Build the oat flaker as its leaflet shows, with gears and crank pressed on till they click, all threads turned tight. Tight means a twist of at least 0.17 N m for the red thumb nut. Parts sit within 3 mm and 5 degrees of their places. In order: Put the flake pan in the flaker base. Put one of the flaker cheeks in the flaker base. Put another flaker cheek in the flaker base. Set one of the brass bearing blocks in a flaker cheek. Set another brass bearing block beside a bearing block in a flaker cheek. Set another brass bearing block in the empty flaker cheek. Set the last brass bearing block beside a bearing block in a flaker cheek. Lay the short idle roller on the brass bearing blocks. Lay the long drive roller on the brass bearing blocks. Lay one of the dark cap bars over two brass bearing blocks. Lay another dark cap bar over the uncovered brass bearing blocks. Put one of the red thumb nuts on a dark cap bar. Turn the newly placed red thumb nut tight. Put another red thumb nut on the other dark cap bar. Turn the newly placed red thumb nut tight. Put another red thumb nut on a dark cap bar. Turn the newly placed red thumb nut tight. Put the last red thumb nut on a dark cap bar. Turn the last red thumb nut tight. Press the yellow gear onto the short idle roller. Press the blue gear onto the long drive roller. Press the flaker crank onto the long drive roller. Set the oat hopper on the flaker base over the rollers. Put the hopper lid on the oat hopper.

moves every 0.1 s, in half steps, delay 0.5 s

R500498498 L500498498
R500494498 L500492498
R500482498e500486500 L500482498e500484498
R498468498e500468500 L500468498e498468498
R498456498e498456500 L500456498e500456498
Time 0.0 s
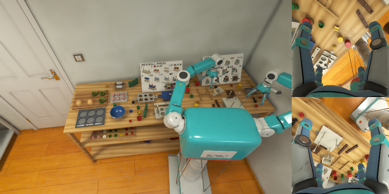C550 R698730439499600500400499505126t500427623i572500623m500572623r428500623e734674376 L620731485500600500600500495126t500573623i573500623m500427623r427500623e557693454

R500446498e496454498 L498448498e502452496
R500448498e498456498 L500448498e502454496
R500452498e498456500 L500452498e500456498
R500454498e498456500 L500454498e500456498
R500456498e498458500 L500456500e500458498
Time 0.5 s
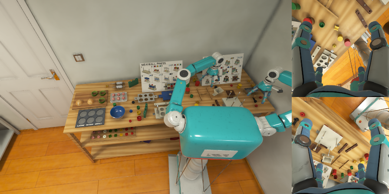C550 R698725439499600500400499505126t500427623i572500623m500572623r428500623e734670376 L620726485500600500600500495126t500573623i573500623m500427623r427500623e557689454

R500460498e500460500 L500458500e500460500
R500460498e500458500 L500458498e498460500
R500456498e500458500 L500456498e500456500
R498454500e500458500 L498454498e500456498
R500460500e500460500 L500460498e498460500
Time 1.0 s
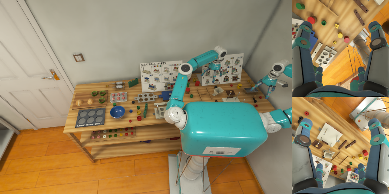C550 R698712439499600500400499505126t500427623i572500623m500572623r428500623e733658376 L620713485500600500600500495126t500573623i573500623m500427623r427500623e558676453

R500474498e502464500 L500474498e496468504
R500488498 L500488498
hold
hold
hold
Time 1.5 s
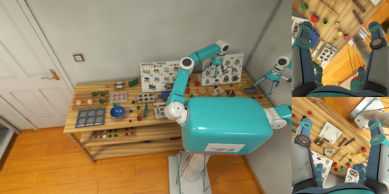C550 R698701440499600500400499505126t500427623i572500623m500572623r428500623e733646376 L620701485500600500600500495126t500573623i573500623m500427623r427500623e558664452

hold
E502499
E519491
E548478
E580463
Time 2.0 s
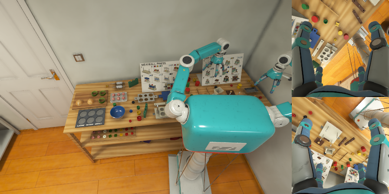C550 R698699440499600500400499505126t500427623i572500623m500572623r428500623e733642376 L620699485500600499600500495126t500573623i573500623m500427623r427500623e558660453

E601452
E604451
E587459
E556474
hold
hold
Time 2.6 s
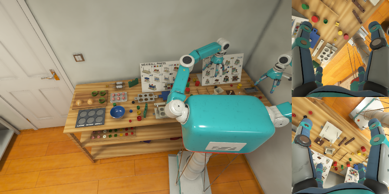C550 R698698440499600500400499505126t500427623i572500623m500572623r428500623e733642376 L620699485500600500600500495126t500573623i573500623m500427623r427500623e558660452

hold
hold
hold
hold
E498500
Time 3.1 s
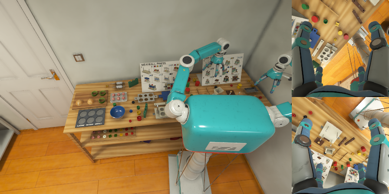C550 R698698440499600500400499505126t500427623i572500623m500572623r428500623e733642376 L620699485500600500600500495126t500573623i573500623m500427623r427500623e558660452

E484502
E458507
E426513
E395518
E370522
E356524
E354524
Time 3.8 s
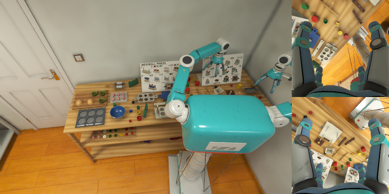C550 R698698439499600500400499505126t500427623i572500623m500572623r428500623e733642376 L620699485500600500600500495126t500573623i573500623m500427623r427500623e558660452

E363523
E383520
E413515
E448508
hold
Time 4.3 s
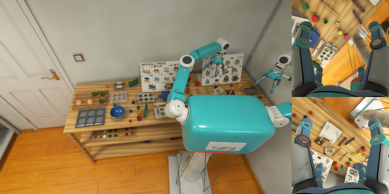C550 R698698440499600500400499505126t500427623i572500623m500572623r428500623e733642376 L620699485500600500600500495126t500573623i573500623m500427623r427500623e558660452

hold
hold
hold
hold
hold
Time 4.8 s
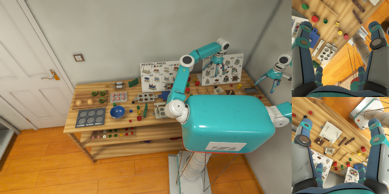C550 R698698439499600500400499505126t500427623i572500623m500572623r428500623e733642376 L620699485500600500600500495126t500573623i573500623m500427623r427500623e558660452

hold
B499500503
B498500509
B497500517
B496500525
R498498496 L498496496 B495501531
B494502536
B493503542
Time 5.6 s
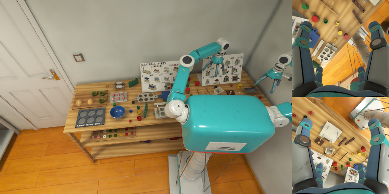C550 R698698440499600500400499505126t500427623i572500623m500572623r428500623e733642376 L620699485500600499600500495126t500573623i573500623m500427623r427500623e558660452

L498500501 B492504549
R498498501 B490505556
B489506563
R500496500 L499496498 B489507572
B488509579
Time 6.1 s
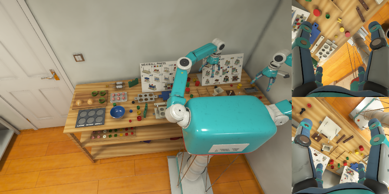C550 R692699445499600500400499496126t500427623i572500623m500572623r428500623e733641385 L610699483500600500600500504126t500573623i573500623m500427623r427500623e551660446

B487510585
R500498498 L500498498 B487511591
R500498498 B487513596
B487515601
L498498500500498500500 B487516607
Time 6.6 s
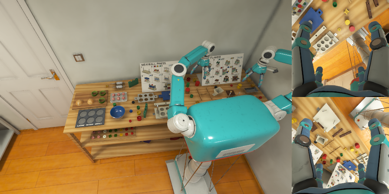C550 R679698455499600500402499478126t500427623i572500623m500572623r428500623e729641404 L592699478500600500598500521126t500573623i573500623m500427623r427500623e540660431

R500498500500498500500 B487518611
R498498500 B488520612
B489522614
B489523614
B488525614
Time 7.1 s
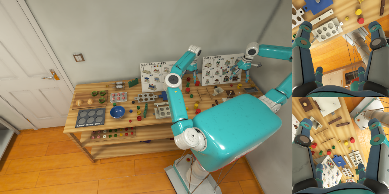C550 R657698465500600499411499455126t500427623i572500623m500572623r428500623e719641428 L567699465500600499589500545126t500573623i573500623m500427623r427500623e529660407

B488527612
B488529609
B488531607
R500498500 B488533606
B489535603
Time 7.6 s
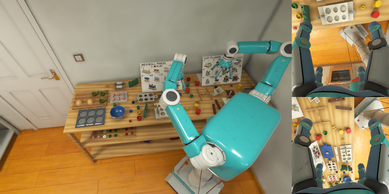C550 R628698471500600499430499429126t500427623i572500623m500572623r428500623e698641454 L542699444500600499571500571126t500573623i573500623m500427623r427500623e523660376

B489537598
B489539591
B489541586
B490543582
B490545575
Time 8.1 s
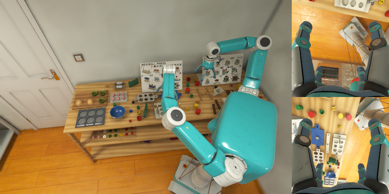C550 R598698468500600499453499411126t500427623i572500623m500572623r428500623e670641473 L524699417500600500547500588126t500573623i573500623m500427623r427500623e526660347

R499498498 B491546566
B491547561
B492549549
R501498502500502500500 L501498502500502500500 B493551539
R503498501 B494552531
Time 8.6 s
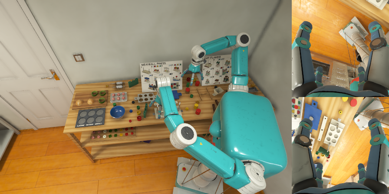C550 R573698460500600499477499403126t500427623i572500623m500572623r428500623e642641482 L514699392500600500523500597126t500573623i573500623m500427623r427500623e533660325

L498498501 B495554516
R500498500 B495555505
L506496503
R510496502 B494555499
B493555499
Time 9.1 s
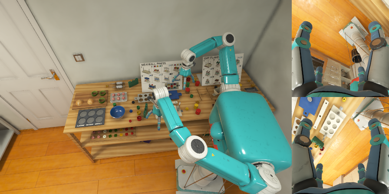C550 R557698451500600499493499400126t500427623i572500623m500572623r428500623e621641485 L510699374500600500507500600126t500573623i573500623m500427623r427500623e541660311

B492555505
B491554511
B490554511
B489553515
R504496500 B489553520
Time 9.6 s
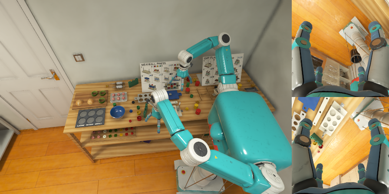C550 R555698450500600499495499400126t500427623i572500623m500572623r428500623e618641486 L510699372500600500505500600126t500573623i573500623m500427623r427500623e542660310

B488552522
B487552522
B487552522
B486552522
B485552523
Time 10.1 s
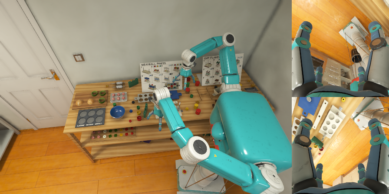C550 R560699451500600499492499400126t500427623i572500623m500572623r428500623e625641485 L513699375501600500508500600126t500573623i573500623m500427623r427500623e543660312

B485551523
B485551523
B485551523
B485551523
B484551523
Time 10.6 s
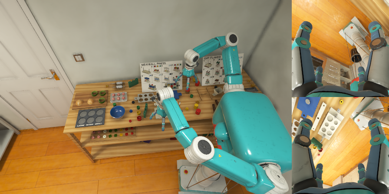C550 R564699451501600499492499400126t500427623i572500623m500572623r428500623e629641485 L517699375501600500508500600126t500573623i573500623m500427623r427500623e548660311

B484550523
B484550523
B484550523
B485550523
B485550523
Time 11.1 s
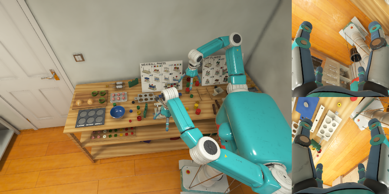C550 R570698451500600499492499400126t500427623i572500623m500572623r428500623e634641484 L522699374500600500508500600126t500573623i573500623m500427623r427500623e553660311

B485550523
B486549523
B487549523
B487549523
B487549523
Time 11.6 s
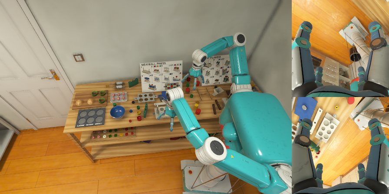C550 R576698450500600499492499400126t500427623i572500623m500572623r428500623e640641484 L528699374500600500508500600126t500573623i573500623m500427623r427500623e559660310

B488549523
B490549523
B490549523
B491549519
B492549519
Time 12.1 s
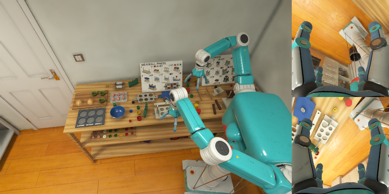C550 R581698450500600499492499400126t500427623i572500623m500572623r428500623e645641483 L533699373500600500508500600126t500573623i573500623m500427623r427500623e564660310

hold
B494550509
hold
R503498501
L505496502
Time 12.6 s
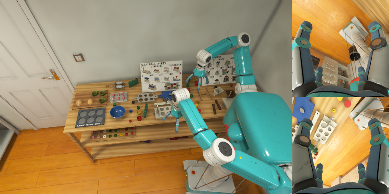C550 R582699449501600499494499400126t500427623i572500623m500572623r428500623e646641483 L535699371501600500506500600126t500573623i573500623m500427623r427500623e567660309

hold
hold
hold
B500500500
hold
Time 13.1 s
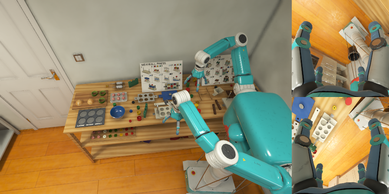C550 R579699447501600499497499400126t500427623i572500623m500572623r428500623e642641483 L535699368501600500504500600126t500573623i573500623m500427623r427500623e569660307

hold
hold
hold
hold
hold
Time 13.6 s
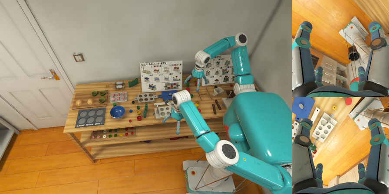C550 R580698448500600499495499400126t500427623i572500623m500572623r428500623e643641483 L535699370500600500505500600126t500573623i573500623m500427623r427500623e567660308

hold
hold
hold
hold
hold
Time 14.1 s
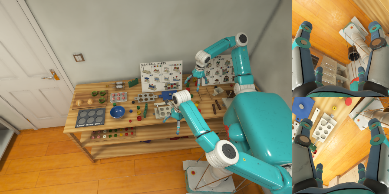C550 R580698447500600499496499400126t500427623i572500623m500572623r428500623e642641484 L536699369500600500504500600126t500573623i573500623m500427623r427500623e568660307

hold
hold
hold
R503498501
R502498508499502503500
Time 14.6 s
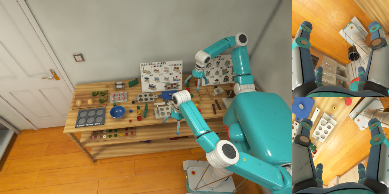C550 R580698447500600499497499400126t500427623i572500623m500572623r428500623e642641484 L536699369500600500504500600126t500573623i573500623m500427623r427500623e569660307

R498502521499506503500
R496506536497508504500e512524519
R493512548496510506500e516536526
R493522556496512506500e513550534
R490532559496514505500e508566541
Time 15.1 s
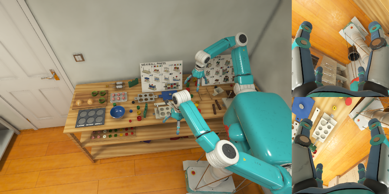C550 R580699447500600499497499400126t500427623i572500623m500572623r428500623e642641484 L536699369500600500504500600126t500573623i573500623m500427623r427500623e569660307

R486544557496514505500
R481558546496512502500e487598540
R474570533496506500500e478586527
R470574516496502497500e466576517
R466576500500498496500e452578511
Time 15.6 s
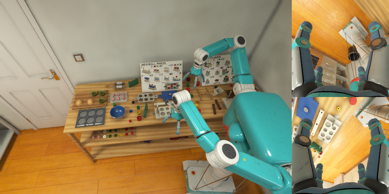C550 R578702457496600497489496401126t500427623i572500623m500572623r428500623e646650490 L536699369500600500504500600126t500573623i573500623m500427623r427500623e569660307

R462574483503492496500e443572502
R460570471503490496500e439564495
R462560461504488495500e434554489
R465548457507486496500e438542485
R472538458508488498500e446536483
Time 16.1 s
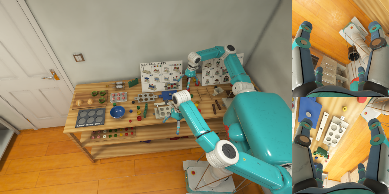C550 R571719468495600492481491402126t500427623i572500623m500572623r428500623e641674499 L535699369500600500504500600126t500573623i573500623m500427623r427500623e569660307

R478526466506490499500e455524483 L503496501
R485518476504492500500e469512487
R494508488504496500500
R499500494503498501500
hold
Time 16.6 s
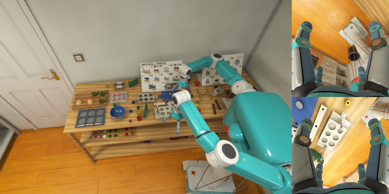C550 R561737460500600496491496401126t500427623i572500623m500572623r428500623e624691498 L535699369500600500504500600126t500573623i573500623m500427623r427500623e569660307

hold
hold
hold
hold
R503494501
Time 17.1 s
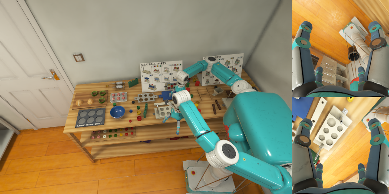C550 R557742455501600500497500400126t500427623i572500623m500572623r428500623e616694495 L535699369500600500504500600126t500573623i573500623m500427623r427500623e569660307

hold
R503496501
hold
hold
B500500499
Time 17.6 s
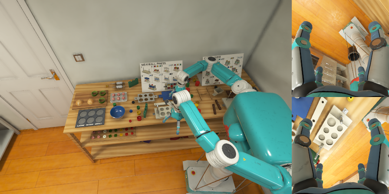C550 R557742455500600500497500400126t500427623i572500623m500572623r428500623e616694495 L535699369500600500504500600126t500573623i573500623m500427623r427500623e569660307

B499500494
B497500485
B496500476
R507496501 B494499468
R505496501 B492498459
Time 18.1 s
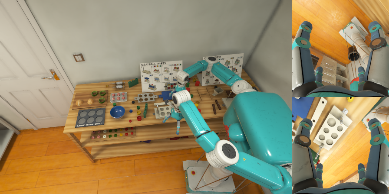C550 R557741455500600500497500400126t500427623i572500623m500572623r428500623e617694495 L535699369500600500504500600126t500573623i573500623m500427623r427500623e569660307

L501498502 B491497451
B490495442
B489494433
B488492425
R503498500 B488490418
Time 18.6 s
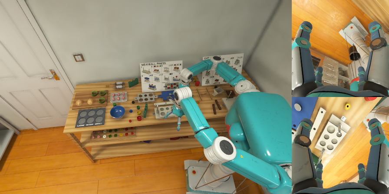C550 R566741460500600500490500401126t500427623i572500623m500572623r428500623e629694496 L539699376500600500511500599126t500573623i573500623m500427623r427500623e568660312

L501498501 B487489410
R501498501 B486487403
B487485397
B489483394
L499498502500502500500 B489481396
